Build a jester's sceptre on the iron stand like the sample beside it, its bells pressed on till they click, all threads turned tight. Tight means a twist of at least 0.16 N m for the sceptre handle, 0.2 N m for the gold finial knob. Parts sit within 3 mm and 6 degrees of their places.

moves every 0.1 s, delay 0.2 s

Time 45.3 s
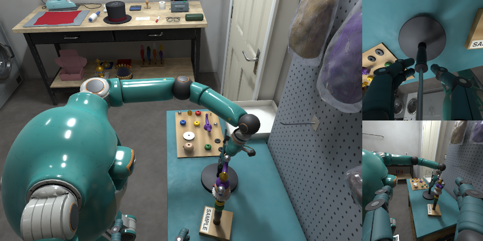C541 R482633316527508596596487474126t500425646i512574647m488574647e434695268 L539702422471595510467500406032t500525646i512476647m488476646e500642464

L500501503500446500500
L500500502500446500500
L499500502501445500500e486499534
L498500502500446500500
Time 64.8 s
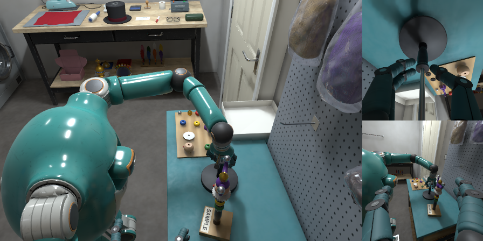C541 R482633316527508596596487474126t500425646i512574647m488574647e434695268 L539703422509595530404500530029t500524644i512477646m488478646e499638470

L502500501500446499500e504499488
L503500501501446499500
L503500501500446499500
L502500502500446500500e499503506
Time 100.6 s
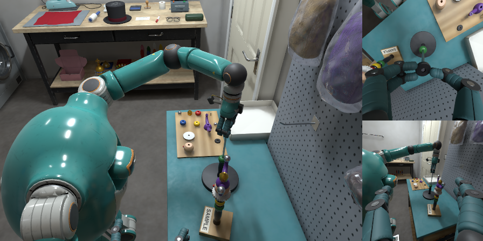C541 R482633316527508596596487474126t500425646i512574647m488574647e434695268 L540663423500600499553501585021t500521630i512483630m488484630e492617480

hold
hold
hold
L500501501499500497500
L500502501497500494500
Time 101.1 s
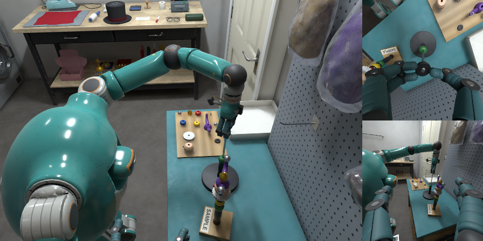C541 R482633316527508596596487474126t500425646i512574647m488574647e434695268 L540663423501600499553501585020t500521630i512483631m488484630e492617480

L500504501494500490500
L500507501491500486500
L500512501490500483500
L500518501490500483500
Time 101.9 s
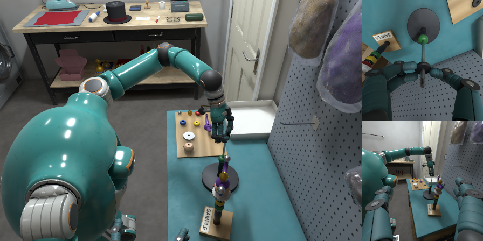C541 R482633316527508596596487474126t500425646i512574647m488574647e434695268 L541671423531593481553500585020t500521630i512482631m488484630e483624498

L500536499e502514500
L500534499
L500528499
L501521499t500498499m500501500
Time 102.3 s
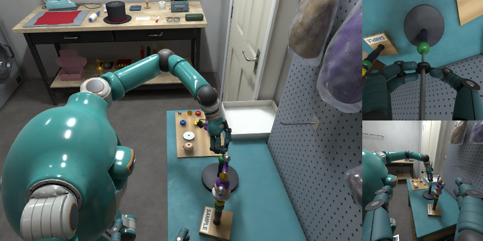C541 R482633316527508596596487474126t500425646i512574647m488574647e434695268 L541687423534592479553500585020t500521630i512482631m488485630e483631500

L501513499t500499500i500501500
L500507499t500501500i500499500m500499500
Lt500502500i500497500m500497500
Lt500504500i500496500m500495500
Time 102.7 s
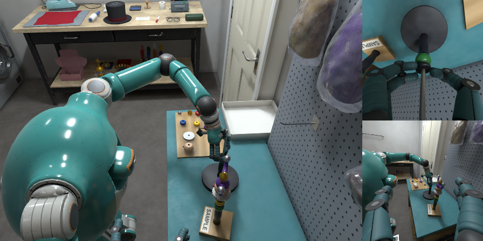C541 R482633316527508596596487474126t500425646i512574647m488574647e434695268 L541697422534592479553500585020t500521630i512483630m488485630e483636499

Lt500505500i500495500m500494500
Lt500508499i500491500m500489500
Lt500505500
Lt500503500
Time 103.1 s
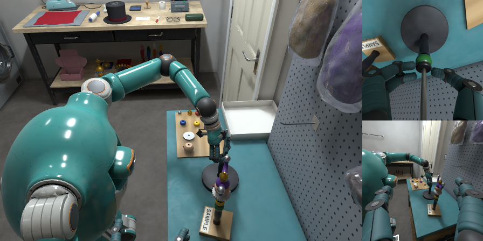C541 R482633316527508596596487474126t500425646i512574647m488574647e434695268 L541697422534592478553500585028t500525630i512479631m488481630e484636499

L498499502
L495498504m500498500
L488495508
L482492513
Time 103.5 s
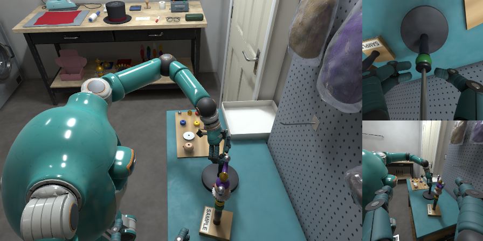C541 R482633316527508596596487474126t500425646i512574647m488574647e434695268 L540697422534592479553500585041t500530630i512472631m488473630e483636500

L481492519
L484495526500499500500t500499500m500501500
L487498538500497500500e470490525
L490500549500496500500e462488528
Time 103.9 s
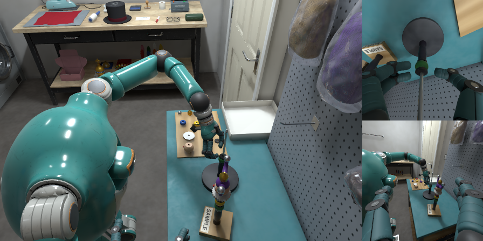C541 R482633316527508596596487474126t500425646i512574647m488574647e434695268 L534694428534592479553500585041t500530630i512472631m488471630e477634506

L491500556499495499500e456487527
L490500559499495499500
L490501561500495500500
L491501560500495500500
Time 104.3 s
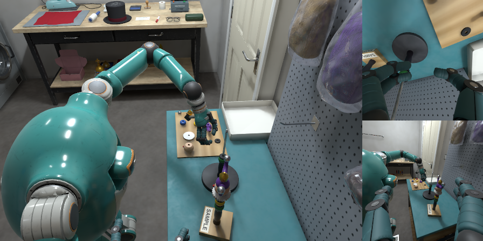C541 R482633316527508596596487474126t500425646i512574647m488574647e434695268 L529694448536591480548500588040t500529630i512472631m488472630e462629517

L491502561500495499500
L490506561500495499500
L490514561500495500500
L491522559500495500500
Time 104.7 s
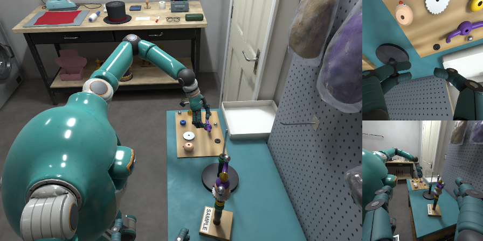C541 R482633316527508596596487474126t500425646i512574647m488574647e434695268 L526694474538591482541500591040t500529630i512472631m488472630e442624525

L492530554500495499500
L493535546500496499500
L495534532500497500500
L497530519
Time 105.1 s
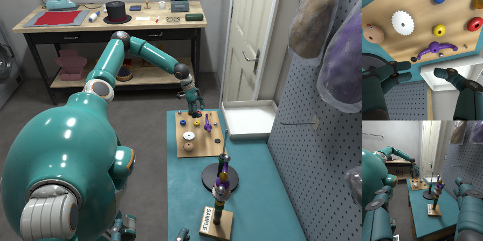C541 R482633316527508596596487474126t500425646i512574647m488574647e434695268 L522703500540590485534501594040t500529630i512472631m488472630e432622527

L498522509
L499514503
hold
L500502499
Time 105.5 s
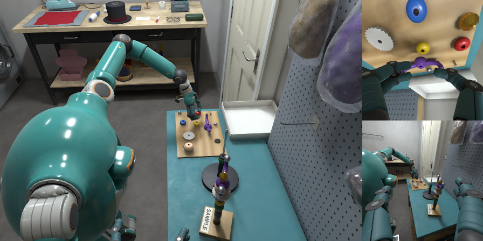C541 R482633316527508596596487474126t500425646i512574647m488574647e434695268 L521716510540590485532501595040t500529630i512472631m488472630e433625527

hold
L500500500
hold
hold
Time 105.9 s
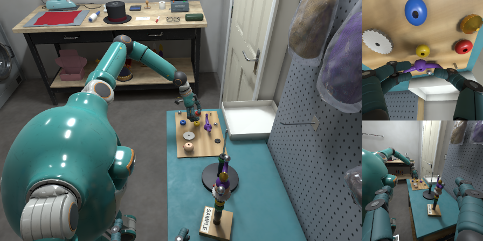C541 R482633316527508596596487474126t500425646i512574647m488574647e434695268 L520718510540590486532501595040t500529630i512472631m488472630e433626527

hold
L500503500
L500507500
L499515500
L499522500e509507500
L500525499
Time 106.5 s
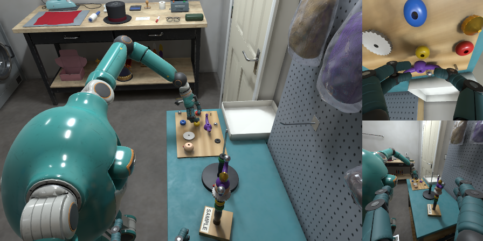C541 R482633316527508596596487474126t500425646i512574647m488574647e434695268 L520720510540590486532501595040t500529630i512472631m488472630e434627527

L501522499t500496500i500504500m500504500
L500517500t500492500i500507500m500507500
L499511501t500498499i500502499m500501500
Lt500499500i500503500m500502500
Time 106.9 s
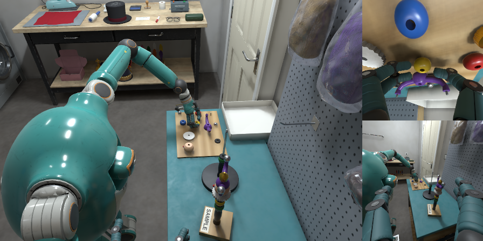C541 R482633316527508596596487474126t500425646i512574647m488574647e434695268 L521730510540590486532501595037t500527630i512473631m488474630e438631527

Lt500503500i500505501m500505501
L500502500i500504501m500505500
Lt500502500i500504501m500505500
Lt500499500i500502501m500501500
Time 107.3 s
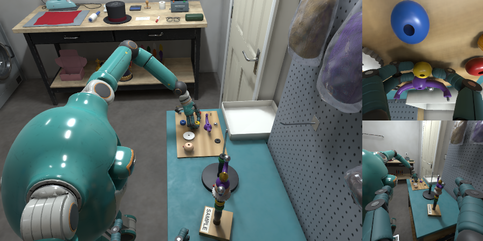C541 R482633316527508596596487474126t500425646i512574647m488574647e434695268 L520732510540590485532501595031t500526630i512477630m488478631e439632527

Lt500496499i500501500m500501499
L500501500500500500500t500494498i500503499m500502499
Lt500494498i500504499m500503498
L500500501m500504499
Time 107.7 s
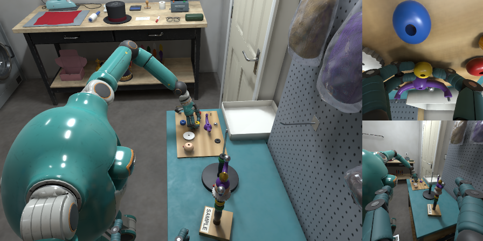C541 R482633316527508596596487474126t500425646i512574647m488574647e434695268 L520732509540590485532501595029t500525629i512478630m488481630e439632527

L500500501i500504499
L500500500i500505499
Lt500496499
hold
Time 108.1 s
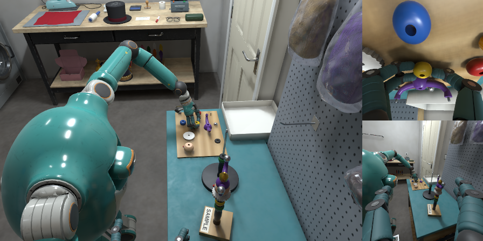C541 R482633316527508596596487474126t500425646i512574647m488574647e434695268 L520732509540590485532501595026t500523629i512478630m488482630e439632527

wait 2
Lt500498499i500502499m500502499
Lt500501500i500499500m500499500
Lt500502500i500498500m500498500
Lt500503500i500497500m500497500
Lt500504500i500496500m500496500
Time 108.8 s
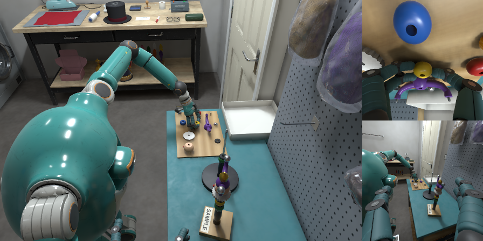C541 R482633316527508596596487474126t500425646i512574647m488574647e434695268 L520732509540590485532501595027t500524629i512478630m488482630e439632527

Lt500505500i500494500m500492500
Lt500503500i500493501
Lt500501500i500494501
Li500495501
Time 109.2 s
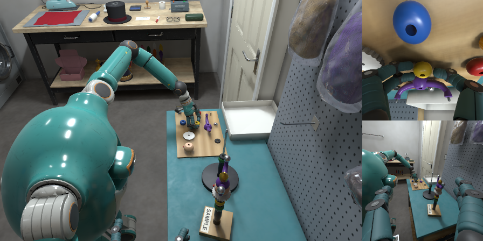C541 R482633316527508596596487474126t500425646i512574647m488574647e434695268 L520732509540590485532501595035t500528629i512475630m488477630e439632527

Li500496501
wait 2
L500501501i500498502
L500501502
L500497502501499499500
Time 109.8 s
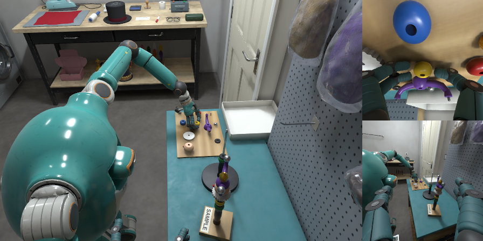C541 R482633316527508596596487474126t500425646i512574647m488574647e434695268 L520731509540590485532501595041t500529629i512470630m488472630e439632527

L500491501
L501481500i500502500
L501473500i500504499
L500474501
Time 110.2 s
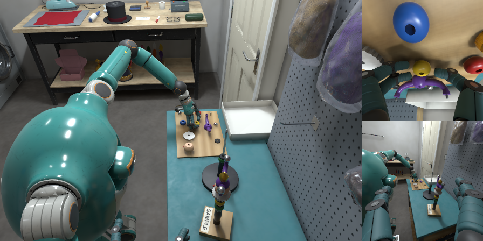C541 R482633316527508596596487474126t500425646i512574647m488574647e434695268 L520730510541590486531500595042t500529629i512468632m488472630e438631527

L499481500
L500488500
hold
L500499500
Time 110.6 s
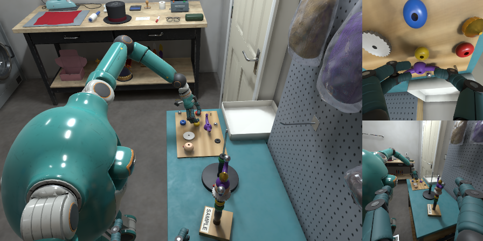C541 R482633316527508596596487474126t500425646i512574647m488574647e434695268 L520720510541590487531500595040t500529629i512471631m488472630e434626527

L500500500
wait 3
L500503500
L500507499
L499515499
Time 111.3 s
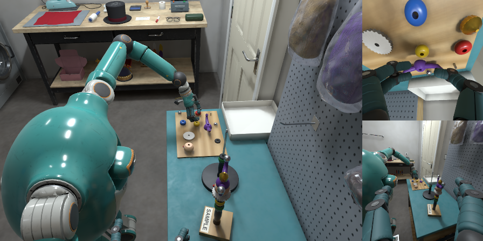C541 R482633316527508596596487474126t500425646i512574647m488574647e434695268 L520718510541590486531500595040t500529629i512472631m488472630e433626527

L499521499
L500524499
L500522500t500496500i500504500m500504500
L500517500t500490500i500510500m500505500
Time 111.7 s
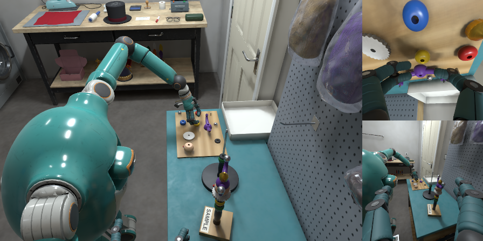C541 R482633316527508596596487474126t500425646i512574647m488574647e434695268 L520724509541590486531500595040t500529629i512472631m488472630e435628527

L500510501i500505500
L500505500t500498500i500505500m500505500
Lt500505500i500501500m500505500
Lt500504500m500502500
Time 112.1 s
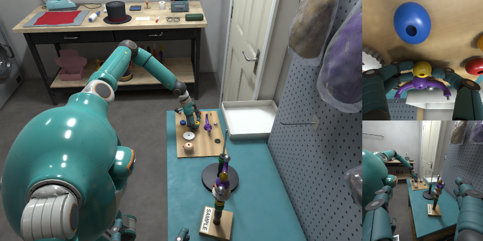C541 R482633316527508596596487474126t500425646i512574647m488574647e434695268 L520731510541590486531500595029t500523630i512477631m488476630e438632527

Lt500500499i500501500
Lt500495498i500504499m500502499
Lt500494498m500503499
L500501501i500505500
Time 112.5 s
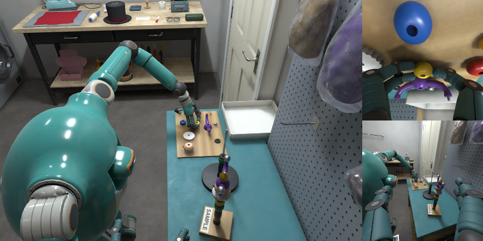C541 R482633316527508596596487474126t500425646i512574647m488574647e434695268 L520732509541590486531500595030t500526630i512478630m488480630e438633527

L500499501
L500495501i500505499m500503499
L500484501t500496499i500506499
L501472499i500505498
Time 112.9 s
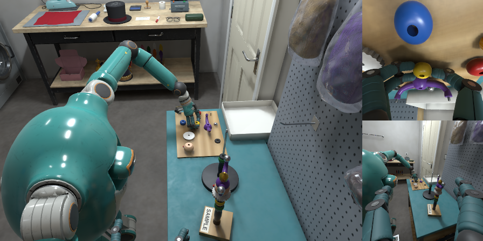C541 R482633316527508596596487474126t500425646i512574647m488574647e434695268 L520731509541590486531500595027t500523629i512478630m488480630e438632527

L501461494500501500500t500497500i500504499m500502500
L503453487t500497499
L506449477500502500500
L509448466499503501500
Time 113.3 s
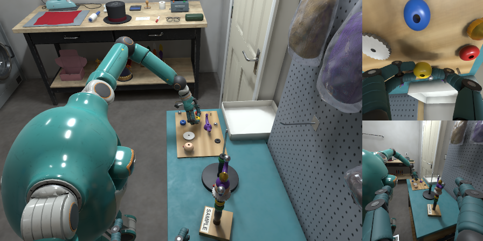C541 R482633316527508596596487474126t500425646i512574647m488574647e434695268 L520720508541590486532500595027t500524629i512479630m488481630e434627527

L511448458499504501500
L513447452500504500500
L513447449500504500500
L513448450500504500500e524495493
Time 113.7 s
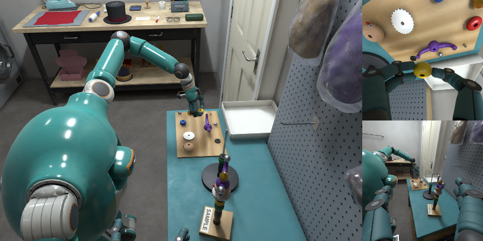C541 R482633316527508596596487474126t500425646i512574647m488574647e434695268 L523698495540590484535501594027t500524630i512479631m488481631e432621526

L514448449499504500500
L514448449499504500500
L513451450500504500500
L513455449500504500500
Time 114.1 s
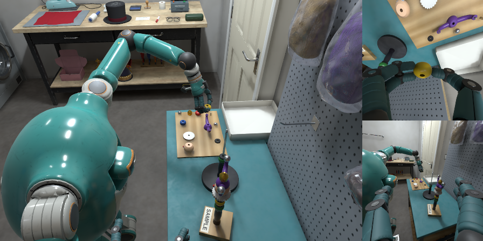C541 R482633316527508596596487474126t500425646i512574647m488574647e434695268 L529674473540590482541500591027t500524630i512479631m488481631e443619524

L513465448500504500500
L514477450500504500500
L514488451500504500500e537494473
L513495452499504500500
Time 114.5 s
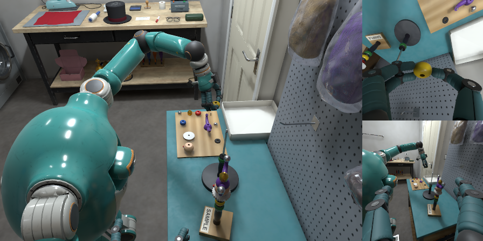C541 R482633316527508596596487474126t500425646i512574647m488574647e434695268 L534655450538590480546500589027t500524630i512479631m488481631e461617515

L511498458499504500500
L509501466500503500500
L506502477500502499500
L503505486
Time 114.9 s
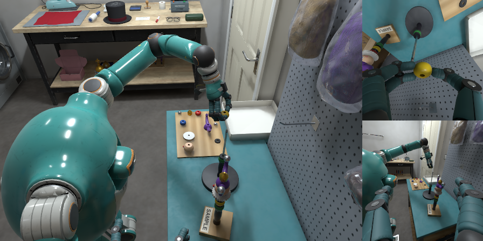C541 R482633316527508596596487474126t500425646i512574647m488574647e434695268 L539652430536590478551501586027t500524630i512479631m488481631e476616503

L501507494
L501508498
L501506499
L500504500
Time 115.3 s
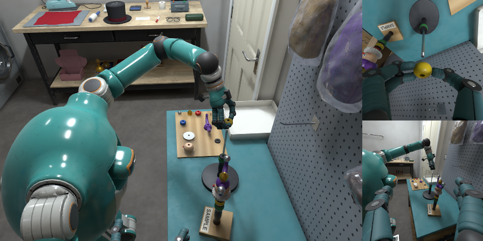C541 R482633316527508596596487474126t500425646i512574647m488574647e434695268 L541654423537590477553500585027t500524630i512479631m488481631e480617499

hold
hold
hold
hold
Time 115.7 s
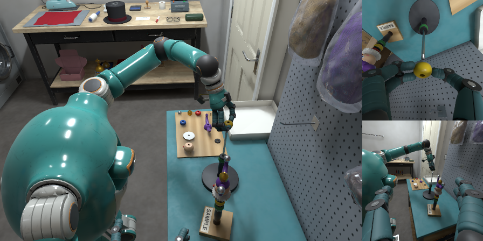C541 R482633316527508596596487474126t500425646i512574647m488574647e434695268 L541656423537590477553500585027t500524630i512479631m488481631e481617499

Li500505498
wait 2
L500501500500500502500
L500503500499500504500
L499505500498501505500
L499505500
L499504500
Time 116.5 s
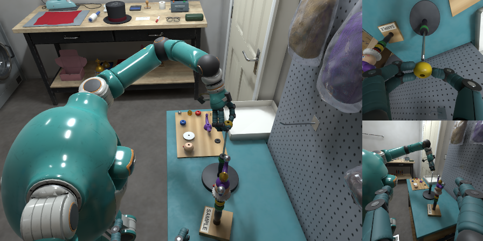C541 R482633316527508596596487474126t500425646i512574647m488574647e434695268 L541656423534591476553502585027t500524630i512479631m488481631e481618498

L500504499
L500505500
L500505500
L500505500
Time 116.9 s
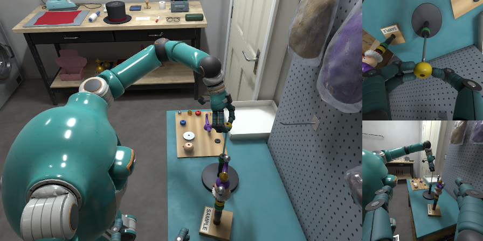C541 R482633316527508596596487474126t500425646i512574647m488574647e434695268 L540658423532592475553505584027t500524630i512479631m488481631e481619499

L500505500
L500505500
L500505500
L500504500
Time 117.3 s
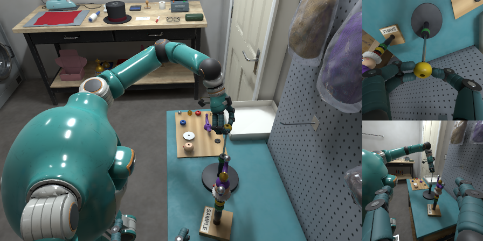C541 R482633316527508596596487474126t500425646i512574647m488574647e434695268 L540660423532592475553505584027t500524630i512479631m488481631e481620499

hold
hold
hold
L500503500
